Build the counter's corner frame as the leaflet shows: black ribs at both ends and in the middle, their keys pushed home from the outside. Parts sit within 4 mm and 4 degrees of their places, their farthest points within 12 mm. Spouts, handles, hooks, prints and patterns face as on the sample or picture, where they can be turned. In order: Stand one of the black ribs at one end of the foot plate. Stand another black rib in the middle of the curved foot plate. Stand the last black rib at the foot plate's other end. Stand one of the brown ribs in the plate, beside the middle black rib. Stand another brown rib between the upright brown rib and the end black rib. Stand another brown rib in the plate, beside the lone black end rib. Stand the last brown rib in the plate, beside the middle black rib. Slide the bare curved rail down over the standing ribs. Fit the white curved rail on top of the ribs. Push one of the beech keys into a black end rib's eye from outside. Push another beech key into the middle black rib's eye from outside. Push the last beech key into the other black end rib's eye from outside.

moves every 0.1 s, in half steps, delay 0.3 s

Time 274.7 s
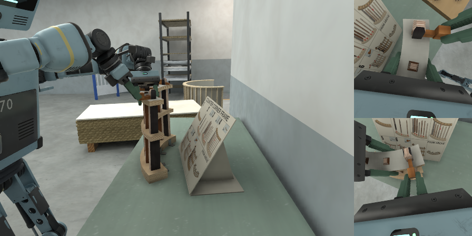C516 R462538448550582527547501412015e395504368 L469545465519582446405500468056e407513550

hold
hold
R506500499501500498500 L490500493500506500500
R501500498500500500500 L492500494
R501500498500500500500 L495500496500504500500
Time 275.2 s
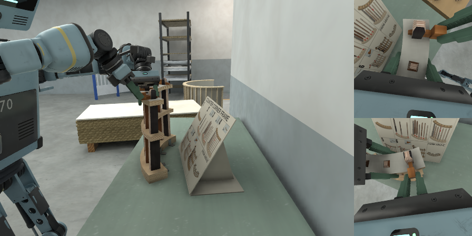C516 R464538448551582527546501411015e395504369 L469545465519582446405500468056e407513550

R501500498500500500510 L500500497500502500500
R503500500500500500508
hold
L500500500500500500500
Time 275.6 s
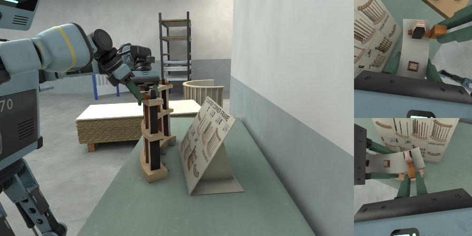C516 R463538448550582527547501412016e395504369 L469545464518582445405500468056e407513550

R498500499
R491504496
R484508491
R480510490
R480508490
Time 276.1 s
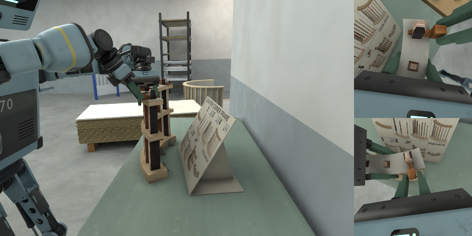C516 R463538448550582527547501412023e395504368 L469545464518582445405500468056e407513549

R488506493
hold
hold
R500500500500500500477
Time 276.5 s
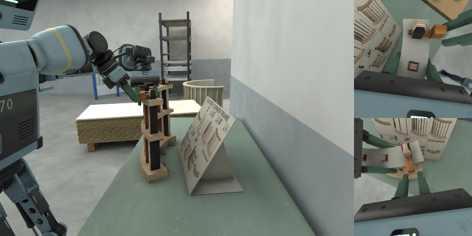C516 R459540446550582527547501412023e393505364 L469545464518582445405500468056e407513550

hold
hold
hold
R502498501
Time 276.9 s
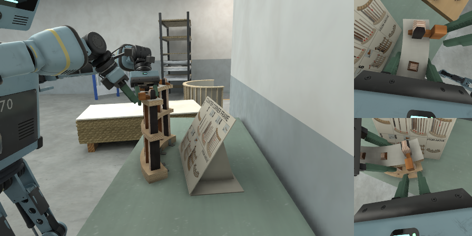C516 R459540446550582527547501412009e393505364 L469545464518582445405500468056e407513549

R508500503
R512500507
R516502509 L497500498500502500500
R519500512 L494500495500504500500
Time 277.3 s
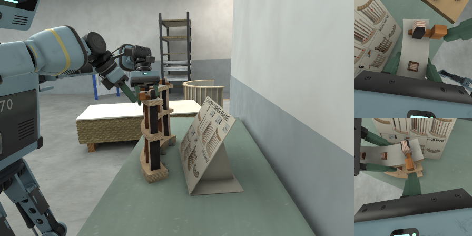C516 R459540446550582527547501412000e394505365 L469545464518582445405500468056e407513549

R526498512 L489500492500508500500
R529500514 L484500491
R526502515 L481500488500510500500
R523500512 L480500487500512500500
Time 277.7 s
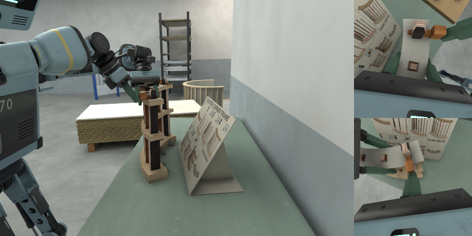C516 R461540447549583527547501412000e395505367 L469545465518582446405500468056e407513550

R522498511 L476500485500514500500
R522498514 L475500484500516500500
R524498515 L473500482
R524496515
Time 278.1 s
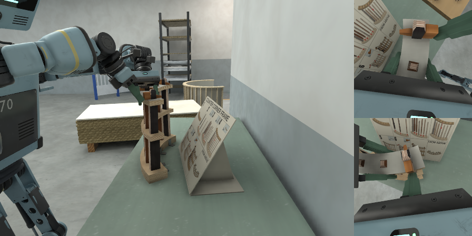C516 R465541448548584526546501411000e396505371 L469545465519582446405500468056e407513550

R516494512 L479500484500512500500
R507496508 L485500486500508500500
R499498502 L490500490500504500500
R494498498 L498500493500502500500
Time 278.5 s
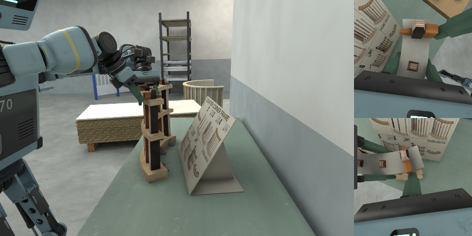C516 R465541448547584526546501411000e396505371 L469545465519582446405500468056e407513550

R495498496
hold
hold
hold
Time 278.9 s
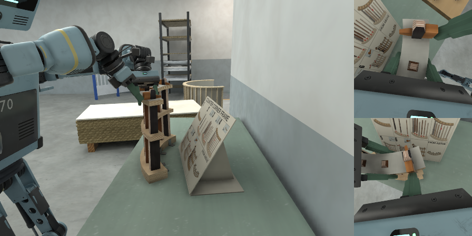C516 R464540448549583527547501412000e395505369 L469545465518582446405500468056e407513550

R498500499
L498500499
R496500499500502500500 L497500498
R496500499500502500536 L497500498502502501524
hold
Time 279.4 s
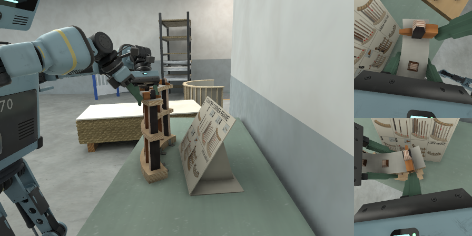C516 R463540448550582527547501411000e395505368 L469545464518582445405500469056e407513550

L500500500500500500500
hold
hold
hold
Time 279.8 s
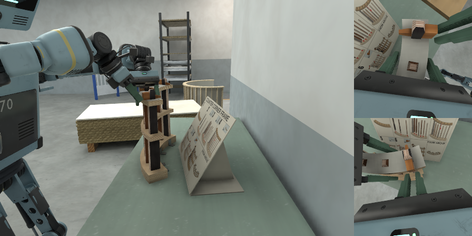C516 R463540448550582527546501411028e395505368 L469545464518582446405500470080e407513549

R500498500
R498490499 L499494504
R496478499 L497484510
R490458500e494472498 L493468520
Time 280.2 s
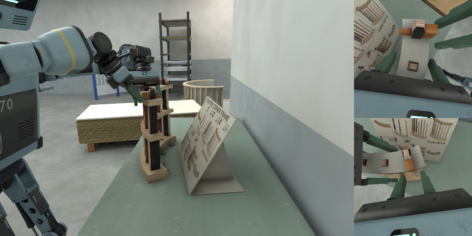C516 R463540448550582527546501411036e395505368 L469545464518582445405500469080e407513549

R483442500501502498500 L491454526
R467432500502504494500 L492438527
R452430501503504490500 L493426522
R440436503504506488500 L496416515e492454497
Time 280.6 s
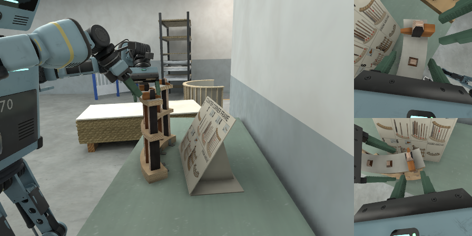C516 R462533448551582527546501411036e394502368 L468540467518582446405500469080e407512551

R439448504504506488500 L498414506
R455462504504504491500 L499418502
R473480502502502494500 L502432501
R489490502 L503450500
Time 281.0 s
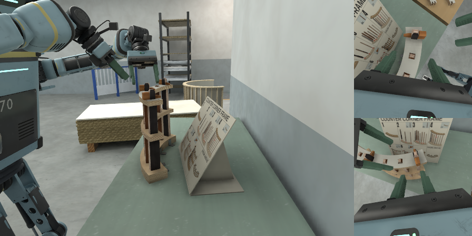C516 R449517448559576527542500409036e389492363 L466520471518582445405500470080e404501552

R496496502 L500468500
R499500502502500501500 L500486500
hold
hold
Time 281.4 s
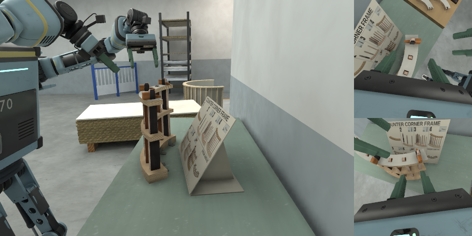C516 R445514448561574527541499409036e388491362 L466509472517582445405500470080e404496549

hold
hold
hold
L500500500
